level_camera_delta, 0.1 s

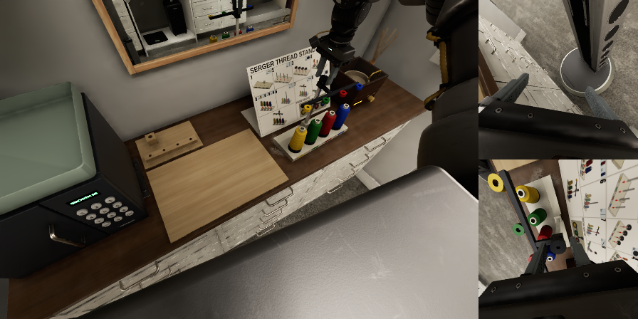R 303 441 635, 0 100 0, -47 0 88, 44. L -214 712 -78, 65 75 17, -39 51 -77, 110. Base. Head -22 57. Camera 1621, 0 84 54, 100 0 0

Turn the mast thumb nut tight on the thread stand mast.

R500500500500500500460 L500500500 B500500500 E501500
